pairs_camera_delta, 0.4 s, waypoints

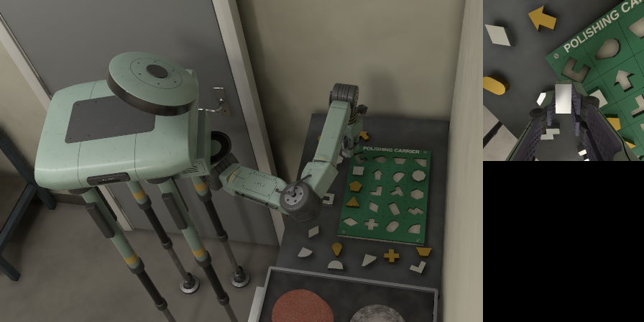R 355 -45 1913, 19 61 77, 65 51 -57, 21. Base. Camera 1578, -19 -62 -76

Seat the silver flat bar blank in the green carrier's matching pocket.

position x=+43 y=+59 z=-58 rotation rx=-5.0 ry=-15.4 rz=-19.0 grip=-6 | base forward=+0 left=+0 turn_left=+0.0
